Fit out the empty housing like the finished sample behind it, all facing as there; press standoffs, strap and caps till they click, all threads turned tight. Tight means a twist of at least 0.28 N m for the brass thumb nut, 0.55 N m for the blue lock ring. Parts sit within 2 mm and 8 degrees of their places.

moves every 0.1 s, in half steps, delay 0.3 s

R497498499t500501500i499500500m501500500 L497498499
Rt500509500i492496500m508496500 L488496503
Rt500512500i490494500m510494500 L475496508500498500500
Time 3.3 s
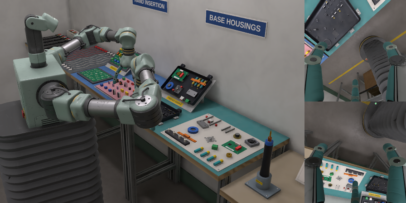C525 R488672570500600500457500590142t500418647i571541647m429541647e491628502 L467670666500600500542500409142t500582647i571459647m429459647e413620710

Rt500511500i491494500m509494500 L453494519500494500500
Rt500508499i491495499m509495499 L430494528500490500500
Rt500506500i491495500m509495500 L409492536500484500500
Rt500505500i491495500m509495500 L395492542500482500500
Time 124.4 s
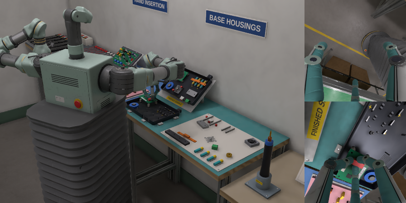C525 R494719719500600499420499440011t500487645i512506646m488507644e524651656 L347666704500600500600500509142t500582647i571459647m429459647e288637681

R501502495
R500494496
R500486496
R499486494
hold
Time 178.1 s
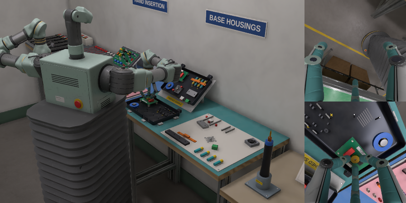C525 R489716722497600498408498540028t500478647i519511647m481511647e520653659 L347666704500600500600500509142t500582647i571459647m429459647e288637681

R497496499493380500500
R497496499493380500500
R496498498493380500500
R498498497493380497500
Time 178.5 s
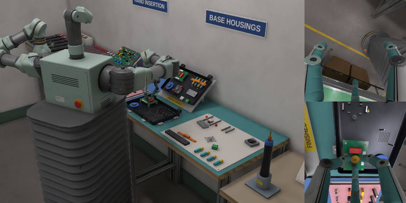C525 R489716722499600492407496464028t500478647i520511647m481511647e516648663 L347666704500600500600500509142t500582647i571459647m429459647e288637681

R495498496494380494500
R497498495494380494500
R497498495496380493500
R496500493496380493500
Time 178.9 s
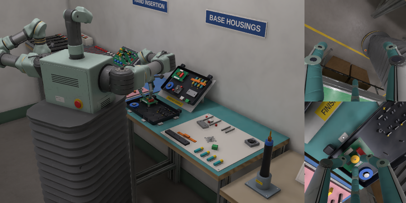C525 R488716722509599490467494406028t500478647i520511647m481511647e513643665 L347666704500600500600500509142t500582647i571459647m429459647e288637681

R498502492499388494500
R499508494500424496500
R501512495501464497500
R501512497
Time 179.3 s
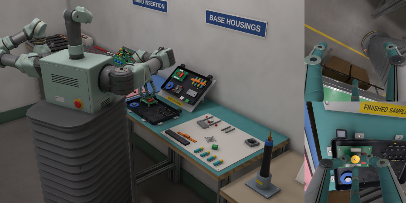C525 R488717722517598497533491406028t500478647i520511647m481511647e513638665 L347666704500600500600500509142t500582647i571459647m429459647e288637681

R501510497
hold
R501500497
hold
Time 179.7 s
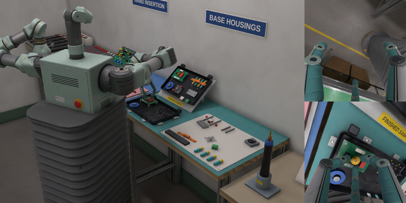C525 R488719722519598502555491417028t500478647i520511647m481511647e514638665 L347666704500600500600500509142t500582647i571459647m429459647e288637681

hold
Rt500499500
hold
R501500497
hold
R501500497
hold
Rt500499501
hold
Rt500502501i496498500m504498500
Rt500504501i495497500m505497500
Rt500505500i495497500
Rt500506500i499500500m505497500
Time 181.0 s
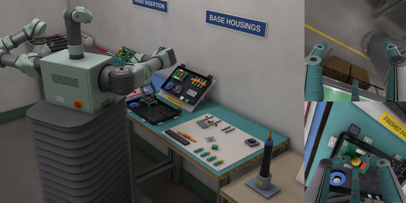C525 R488720722519598502555491417028t500478646i519511647m481511647e514639665 L347666704500600500600500509142t500582647i571459647m429459647e288637681

Rt500506500i500500499m501499500
Rt500506497i490494495m508495495
Ri488493494m509495494
Rt500508496i486492494m512493494
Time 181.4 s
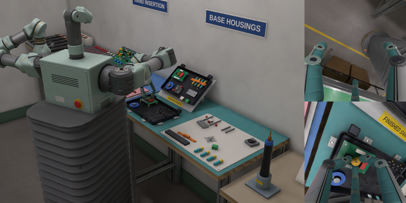C525 R488720722519598502555491417020t500483647i518510648m485509648e514639665 L347666704500600500600500509142t500582647i571459647m429459647e288637681

Ri487493495
R501502495m511495495
R501506495t500508497i490495496m510496496
R503510493t500507497i491496496m509496496
R505512492498502501500
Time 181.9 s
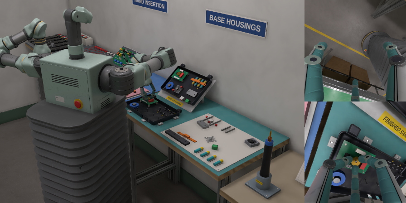C525 R488720722519598502555491417017t500484647i516508647m486507647e514639665 L347666704500600500600500509142t500582647i571459647m429459647e288637681

R505512492498514501500
R506510494498528501500
R504510495498538501500
R507510496498540501500
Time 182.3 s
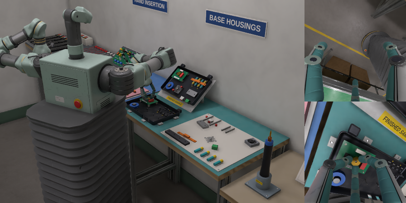C525 R488720722520598502553491416018t500484647i516508646m486507647e514639665 L347666704500600500600500509142t500582647i571459647m429459647e288637681

R507510496498540501500i488498497m507495497e490524503
R509510495500540500500
R509512495500542500500i486499496m506493496
R510512494498542501500t500508497i485500496m506491496
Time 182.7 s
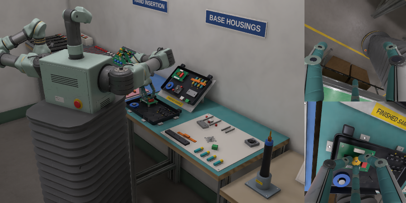C525 R488720722519598497532491406018t500484647i518507647m488510647e512640666 L347666704500600500600500509142t500582647i571459647m429459647e289637681

R508512493499542503500t500507497i487502497
R505510492498538501500t500509496m508488494
R502510492498528501500t500510496i487504497m510487493
Rt500511495i486504496m510485492
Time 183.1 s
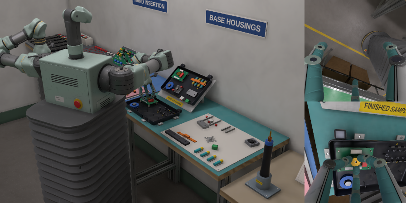C525 R489720722517598493508491401018t500483647i516504646m486511647e511642667 L347666704500600500600500509142t500582647i571459647m429459647e289637681

Rt500512495i484505496m511484492
Rt500513494i483505495m512483491
Ri482505495m513482490
Rt500511495i488499496m512489493
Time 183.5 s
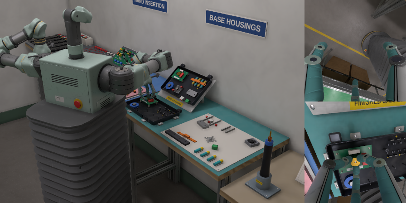C525 R489720722517598490496491400017t500483647i516503645m487511647e510643667 L347666704500600500600500509142t500582647i571459647m429459647e289637681

R500506496t500504499i495501499m504495498
R498500497t500499500i501500500m499500500
R499494498t500498500i502502500m498501500
R499490498t500497500i502502500m496501500
R499486498t500496499i503503500m496502499
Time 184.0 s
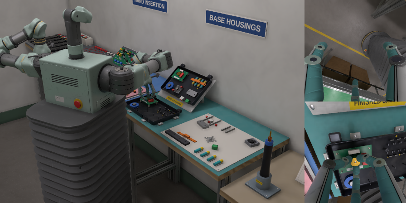C525 R488720722517598490496491401018t500483647i517503646m487512647e510643667 L347666704500600500600500509142t500582647i571459647m429459647e289637681

R498482497i503505501m496500500
Ri501505501m497499500
R501492497i500505501
hold
